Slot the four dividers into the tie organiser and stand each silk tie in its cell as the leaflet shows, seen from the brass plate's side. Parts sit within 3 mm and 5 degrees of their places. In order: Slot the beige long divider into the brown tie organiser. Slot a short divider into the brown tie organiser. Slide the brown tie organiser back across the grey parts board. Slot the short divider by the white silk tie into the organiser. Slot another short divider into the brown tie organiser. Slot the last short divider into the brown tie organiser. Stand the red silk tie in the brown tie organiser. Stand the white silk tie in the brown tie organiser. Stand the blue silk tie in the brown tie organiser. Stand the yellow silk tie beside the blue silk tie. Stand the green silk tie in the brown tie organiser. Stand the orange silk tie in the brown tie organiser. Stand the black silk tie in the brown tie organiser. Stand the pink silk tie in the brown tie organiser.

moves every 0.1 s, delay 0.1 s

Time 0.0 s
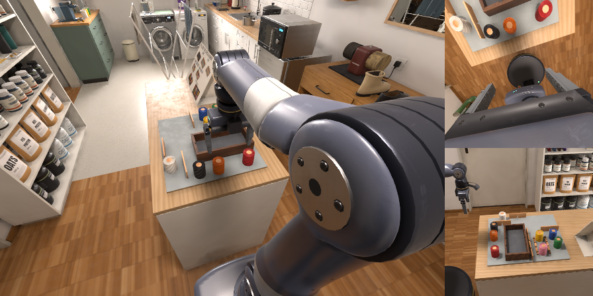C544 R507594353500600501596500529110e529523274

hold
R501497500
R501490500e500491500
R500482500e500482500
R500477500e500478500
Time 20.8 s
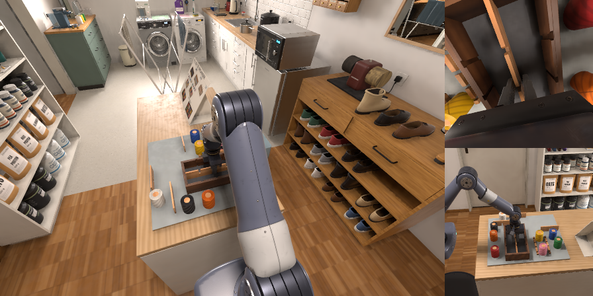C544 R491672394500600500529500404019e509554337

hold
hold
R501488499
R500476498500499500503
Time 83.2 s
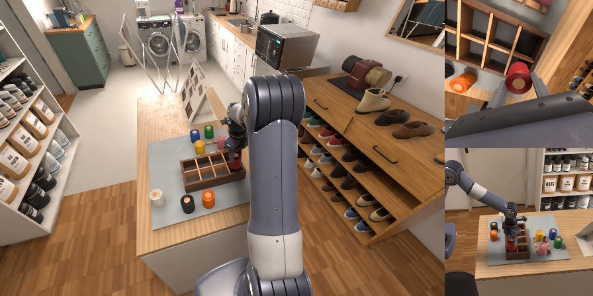C544 R516649393501600500558500581050e523541326

R500516501
R500521500
R500521499
R500519499
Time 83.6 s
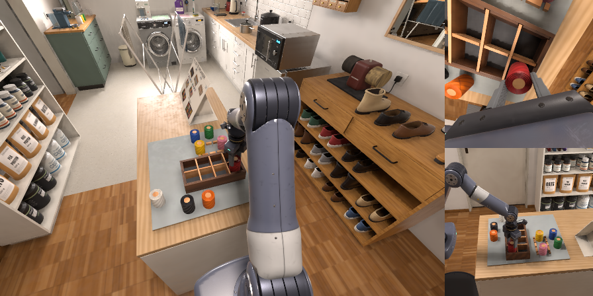C544 R516656394501600500558500581050e523544329

R501516500
R501512499
R501507499
R500503499
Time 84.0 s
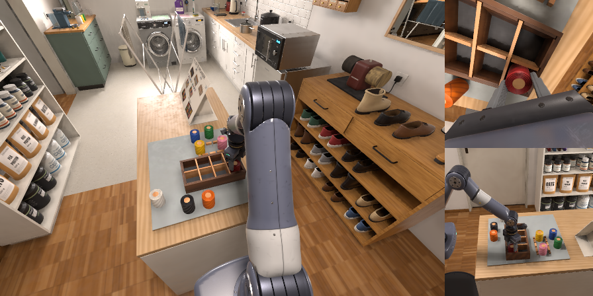C544 R516663394501600500558500581050e522547333

hold
hold
R500500499500500500515
hold
hold
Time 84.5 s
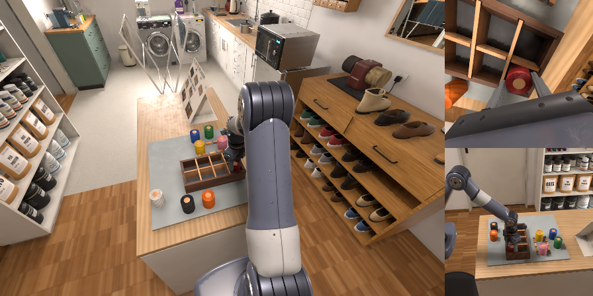C544 R516663394501600500558499581053e522547333

hold
hold
hold
R501488500
R498476499
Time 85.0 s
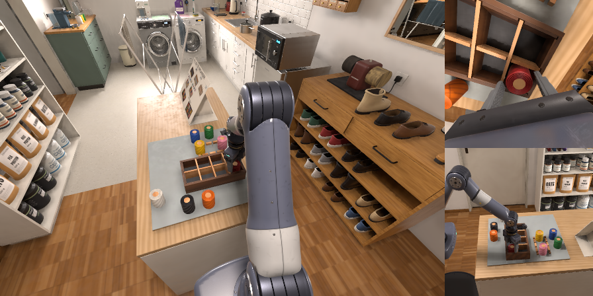C544 R516663394501600500558500581065e522547333

R487472493
R474475487
R465483483500499500500
R462492481
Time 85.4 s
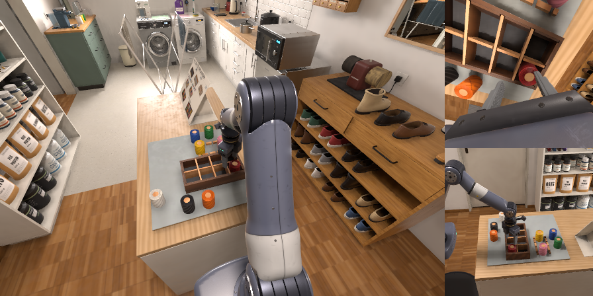C544 R508652390501600500558499581065e520542327

R461496481500499501500
R460498481
R461499481500499500500
R462499482
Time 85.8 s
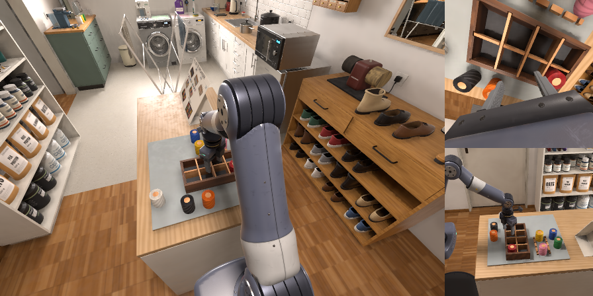C544 R490651382501600500557499582065e513539321

R463500482
R462501481
R462502481500499501500
R462502482
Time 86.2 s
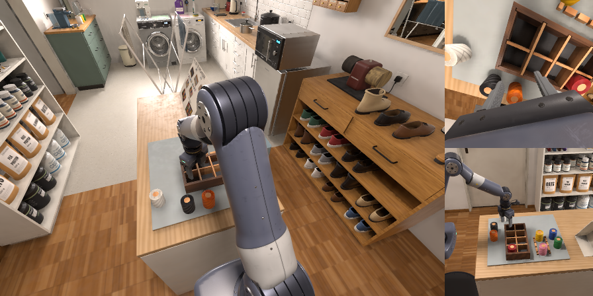C544 R475651375501600501557499582065e505539318

R462503482
R461504481
R461504481500499500500
R461505480
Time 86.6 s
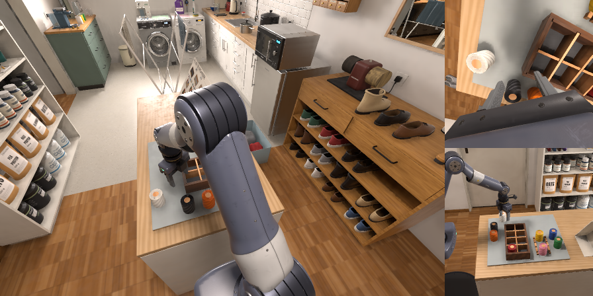C544 R456653366501600501556499583065e497541315

R462506482
R466507484
R472508486
R479508489500499501500
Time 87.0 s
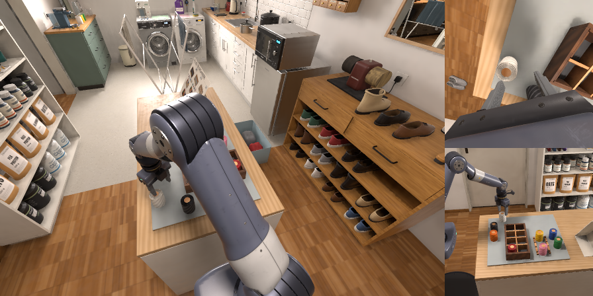C544 R439656359501600501556499583065e488545313

R488507493
R494505497
R498503499
hold
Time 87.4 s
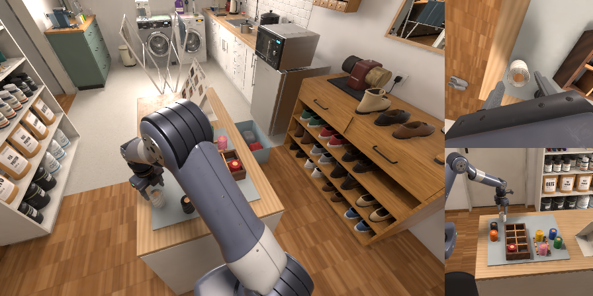C544 R434659356500600501555499584065e483548313

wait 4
R502499500
hold
hold
hold
R502505500
R503510499
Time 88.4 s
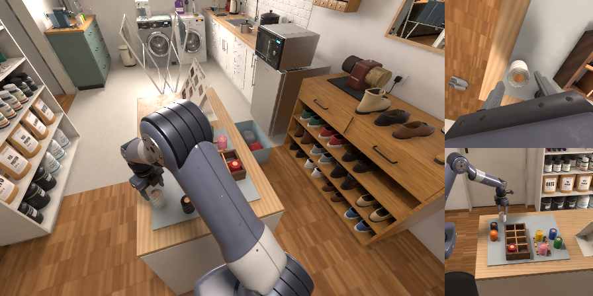C544 R434659356500600501555499584065e483548313

R502512499
R501511500
R501510500
R502507500
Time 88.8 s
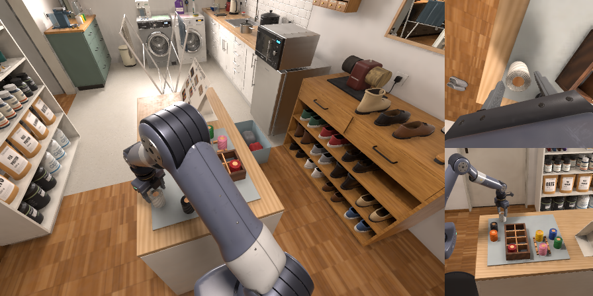C544 R434664356500600501555499584065e481550315

R501503500
R501500499
hold
R502499499500500500478
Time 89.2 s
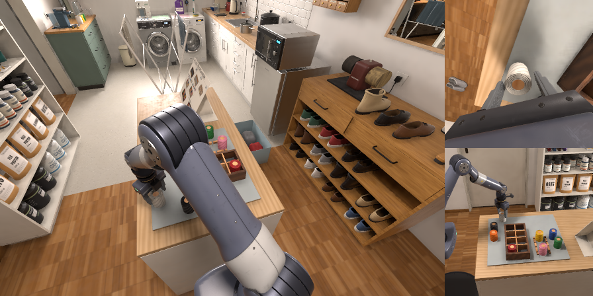C544 R434666356500600501555499584065e481551315

hold
R501499500
hold
hold
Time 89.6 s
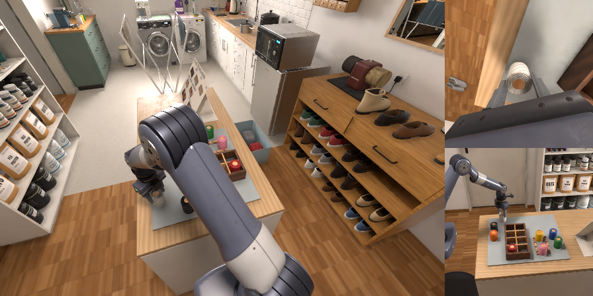C544 R434666356500600501555499584050e481551315

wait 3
R501487500
R503474501
R514467506
R527468513500499500500
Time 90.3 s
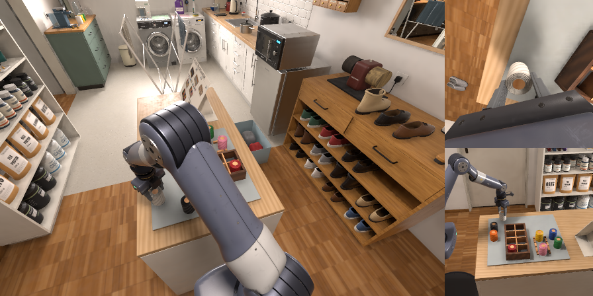C544 R435661357500600501555499584050e483548314

R537473518
R542480520500498500500
R543485520
R543487520500498500500
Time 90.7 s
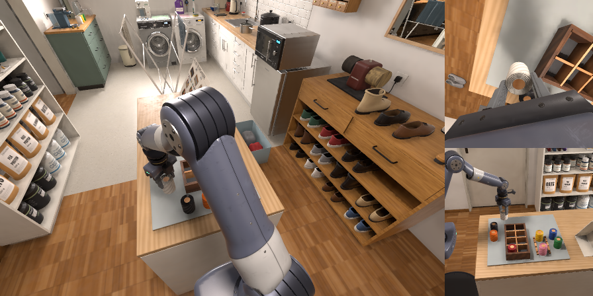C544 R449650364500600501553499585050e494541313

R541489520
R541490519500499499500
R540491519500498499500
R540492519
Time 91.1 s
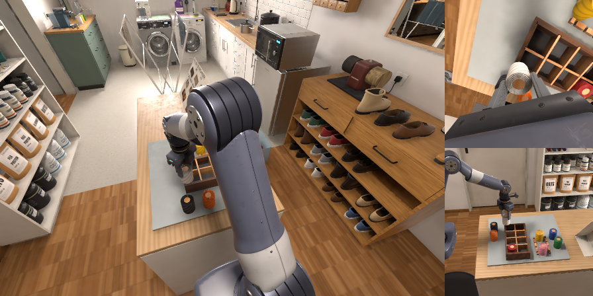C544 R467645373500600500551500586050e503538314

R540493520500499500500
R540495520500498500500
R538497518
R537498517501499500500
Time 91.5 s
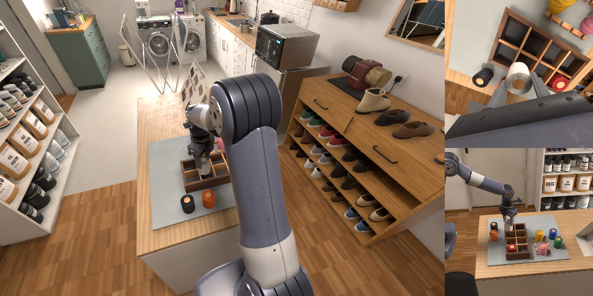C544 R484642382500600500549500587050e511537317

R531500515501499500500
R525502512
R516504507
R509505503
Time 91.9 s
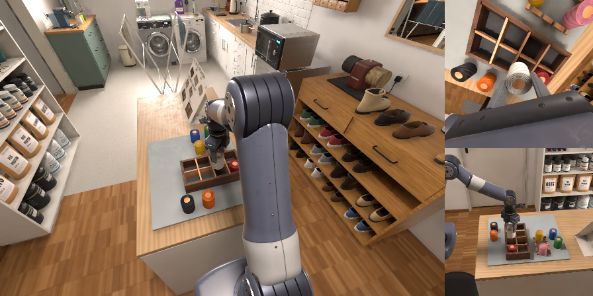C544 R498643388500600500548500588050e516538320

hold
hold
hold
hold
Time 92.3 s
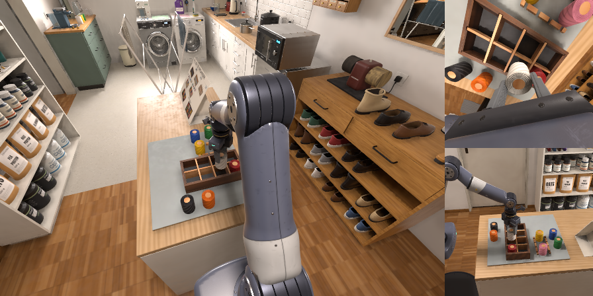C544 R500644389500600501548499588050e517539322

hold
R500500499
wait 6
R500507499
R500515499500499500500
R501520499
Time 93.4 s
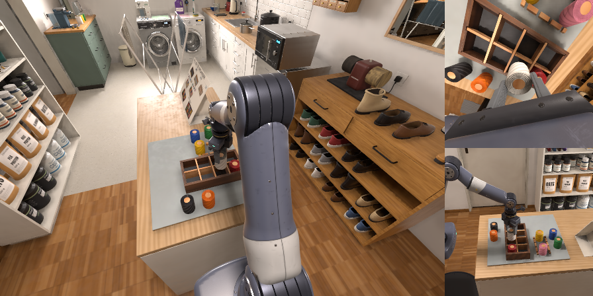C544 R500645389500600501548499588050e517539322

R501521499
R501523499
R501522499
R501518499
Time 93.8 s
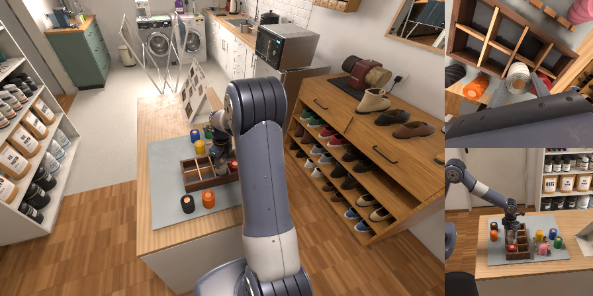C544 R500655389500600500547500588050e516543327

R501515499
R500511499
R500508499
hold
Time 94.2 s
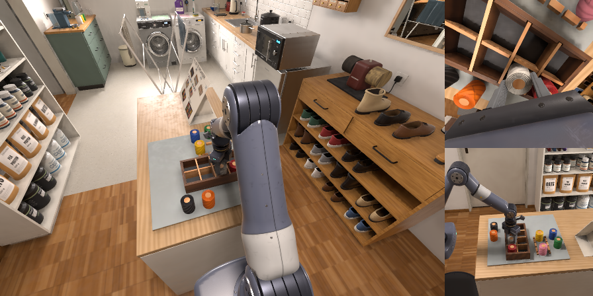C544 R500663389500600500547500588050e515546330

hold
R501500499500500500515
hold
hold
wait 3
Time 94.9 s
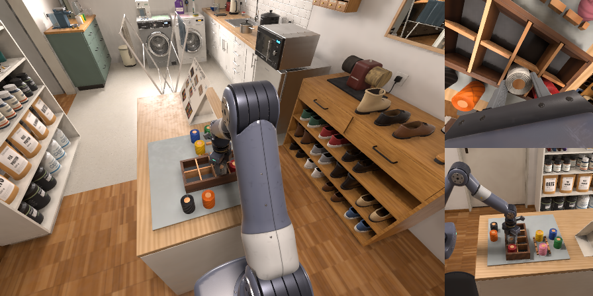C544 R500663389500600501547499588050e515546331

hold
hold
hold
hold
R500487500
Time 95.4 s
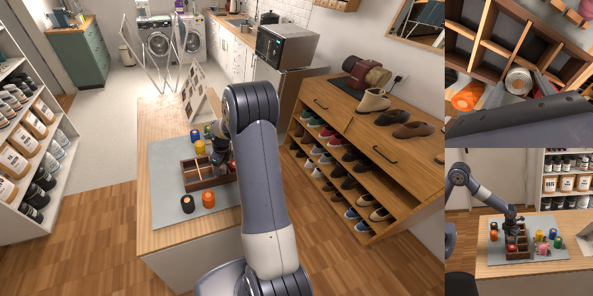C544 R500664389500600500547499588065e515547331

R499474502501501500500
R492471515503503503500
R483475530506506505500
R477484541508509507500
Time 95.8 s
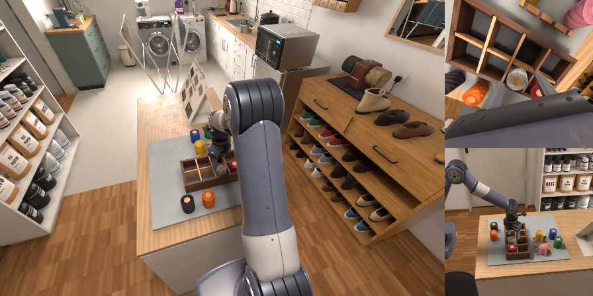C544 R497654394497600504550498587065e515544328

R474491546510510509500
R473496549510510509500
R473499548510509510500
R472501549510509510500
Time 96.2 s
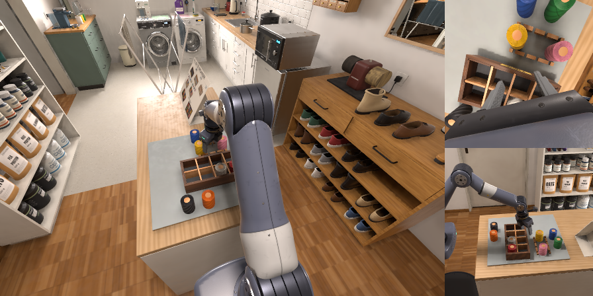C544 R486650414487597518563494578065e513549333

R473501549510509510500
R473503548509509511500
R474505546508509511500
R477506542507508510500
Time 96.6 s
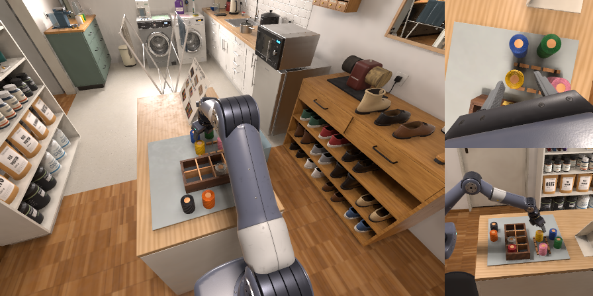C544 R473651436476591533574495567065e509560342

R479507537507506509500
R483508531506505507500
R488508523504503505500
R492508514
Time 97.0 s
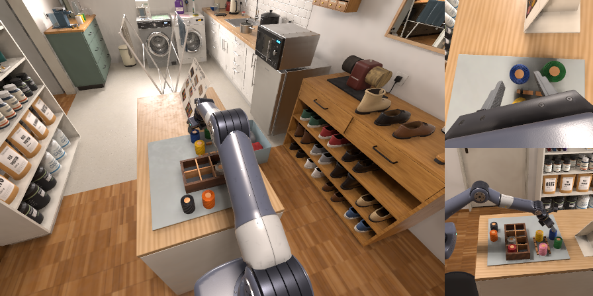C544 R465655451469585543580499560065e506574350

R496507507501501501500
hold
hold
R501499499
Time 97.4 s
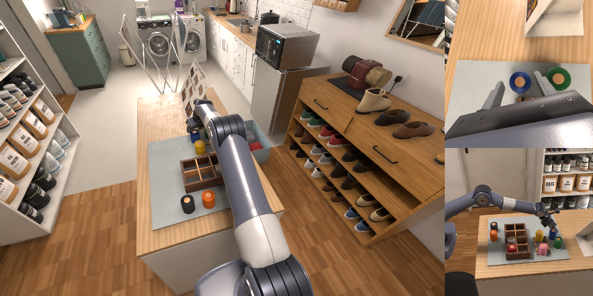C544 R463657454468584544580499559065e505581352

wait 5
R500505500
R499511500
R499513499
R501511499
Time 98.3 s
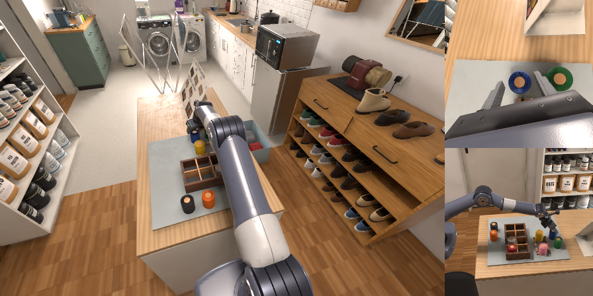C544 R463660455468584544580499559065e505582353

R501510499
R501507499
hold
R501500499
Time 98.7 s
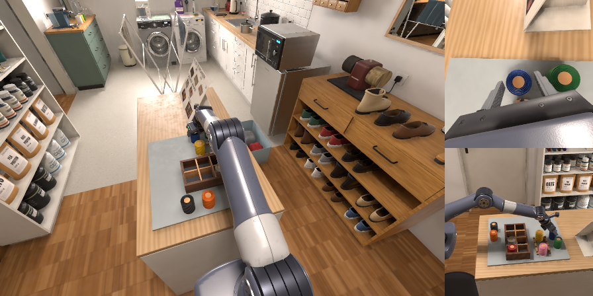C544 R462664455468584544580499559065e504585354

R501499500500500501478
hold
R501499499
hold
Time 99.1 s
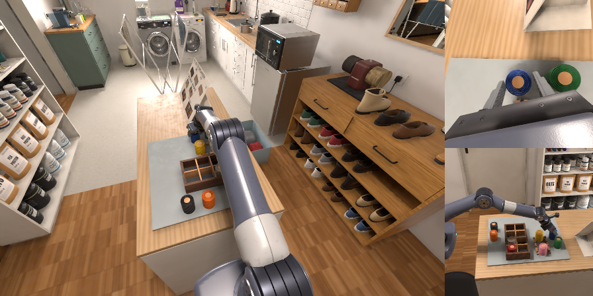C544 R463664455467584544580500559056e505585354

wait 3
R500499499500500500504
hold
hold
R501499499
hold
hold
R501488499
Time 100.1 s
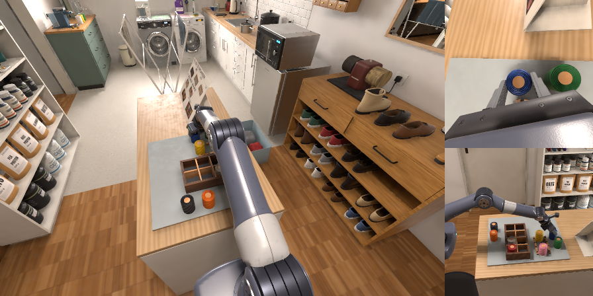C544 R462664455467584544580500559050e505585354

R501475498500499500500
R503462491500498500500
R505458482500496499500
R508460472500493499500
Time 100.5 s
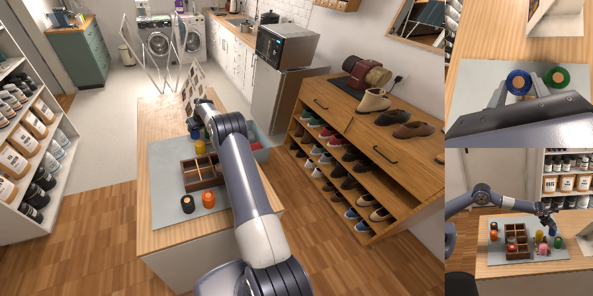C544 R463653452467584544579499561050e506578351

R511468463499491499500
R513475457499489500500
R514481454499488500500
R515487452499488500500
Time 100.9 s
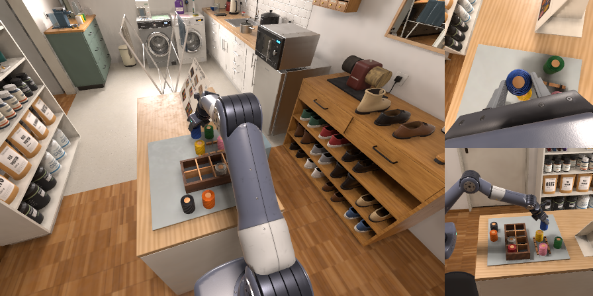C544 R468640435461584538569499572050e510558341

R515491451499488499500
R516494449499488500500
R515497450499488500500
R515501450499488500500
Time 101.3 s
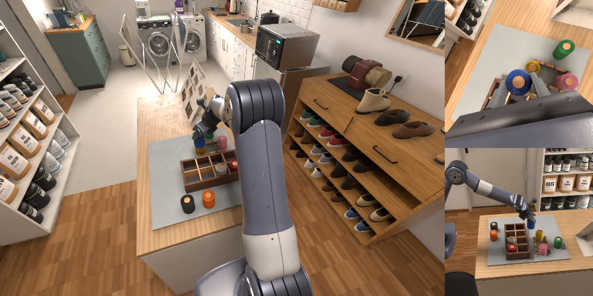C544 R474637414456584530555499583050e516544328

R515503451500488500500
R514505455500490501500
R512506461500491501500
R510508469500493501500
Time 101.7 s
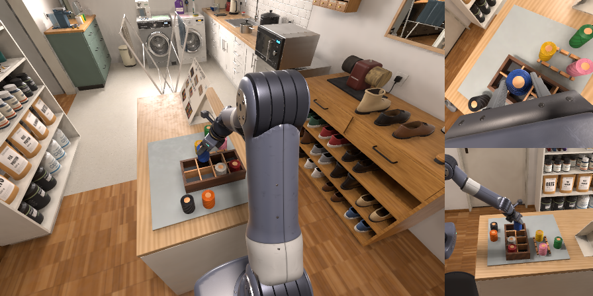C544 R479638396451584524543499590050e521536318

R508509478500496500500
R505508486500498500500
R503507492
R501504496
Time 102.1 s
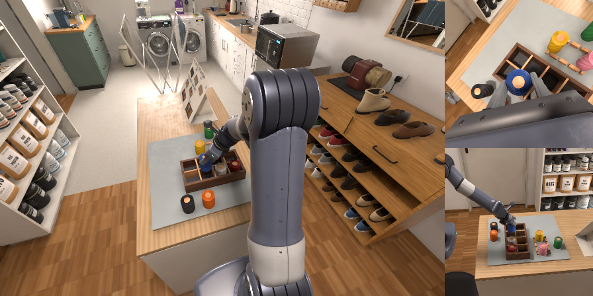C544 R483642385449584520536499593050e522534315

hold
hold
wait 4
R501507499
R501515499
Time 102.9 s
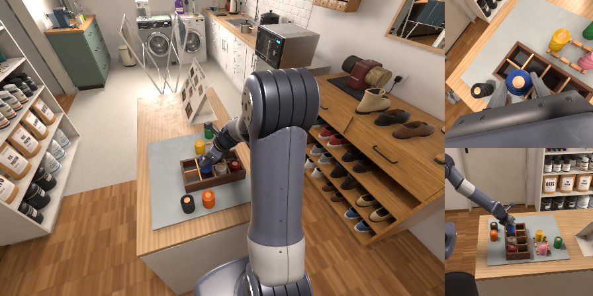C544 R483643385449584520536499593050e522534315

R501520500
R501522499
R501523499
R501522499
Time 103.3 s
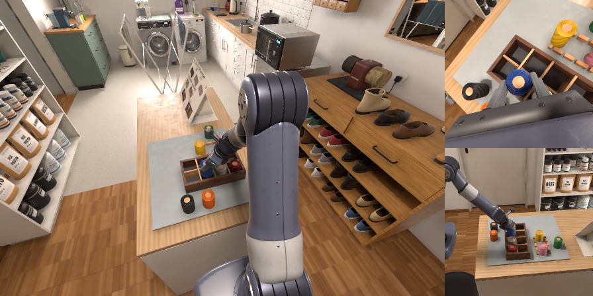C544 R483653385449584520536499593050e522538321

R501519499
R501515499
R501511499
R500507499
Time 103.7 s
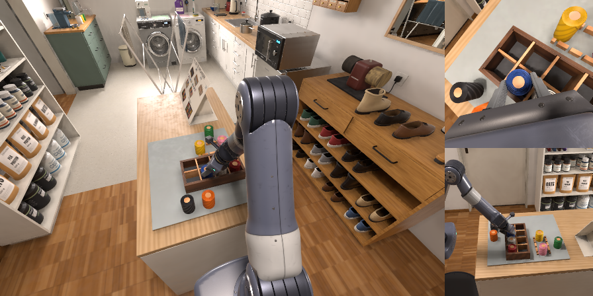C544 R483661385449584520536499593050e521542326

R500503499500499500500
hold
hold
R501500500500500500515
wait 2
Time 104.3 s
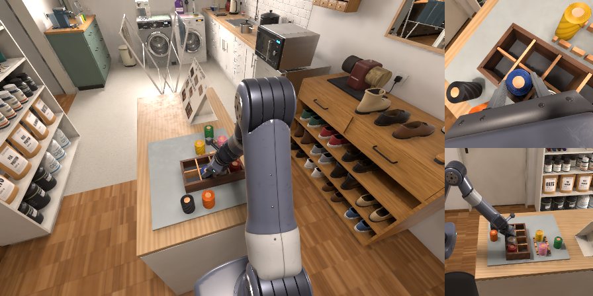C544 R483662385449584519535500594050e520543328

hold
hold
hold
hold
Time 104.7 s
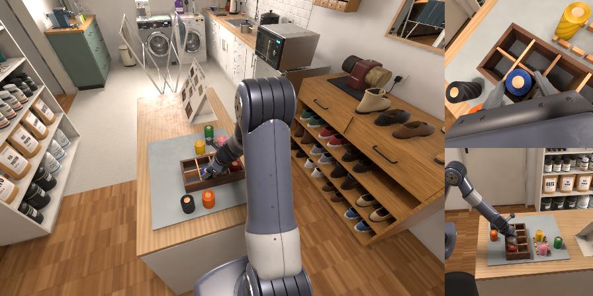C544 R483662385449584520535499594065e520543328

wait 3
R500486499
R499473502500500499500
R496471516498501496500
R491476532496501492500
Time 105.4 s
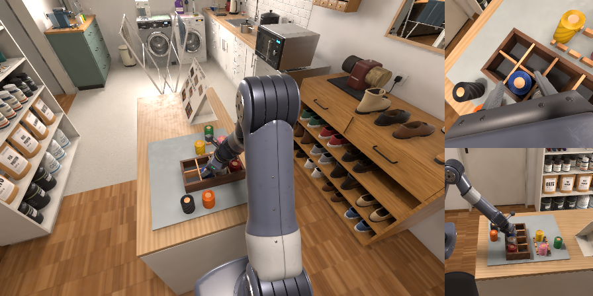C544 R483657385449584520535499594065e521540324

R488486544496501489500
R487495549495501488500
R487502550495502488500
R488505549496502488500
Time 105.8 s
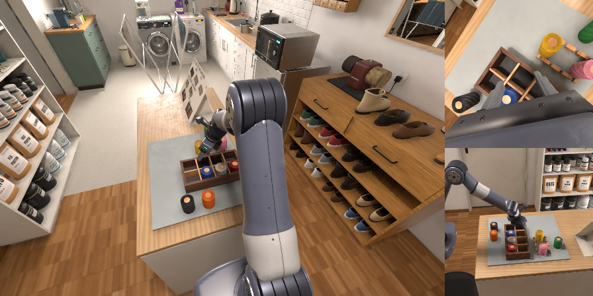C544 R478650403463592514536500593065e516545330

R489508546496501490500
R489509541497501491500
R491510533498501493500
R493510525499501495500
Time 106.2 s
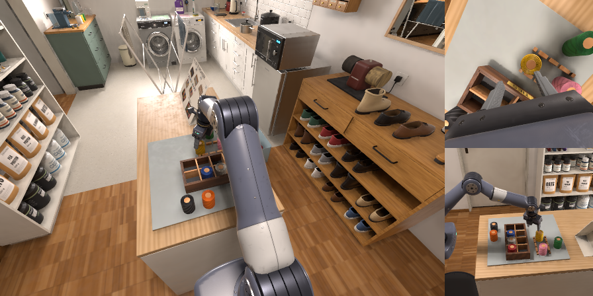C544 R473653423479597508538501592065e508564344

R497510515
R499508507
R500503503501500500500
hold
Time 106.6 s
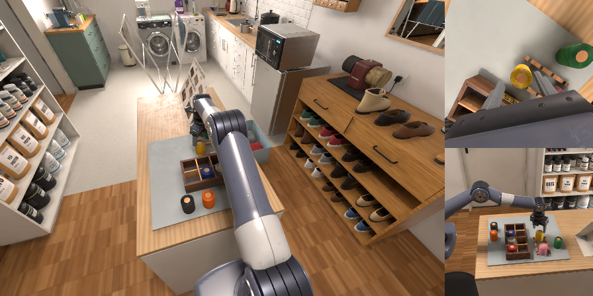C544 R471658431484598507539500592065e505576350

hold
R501499499
hold
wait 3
R503505500
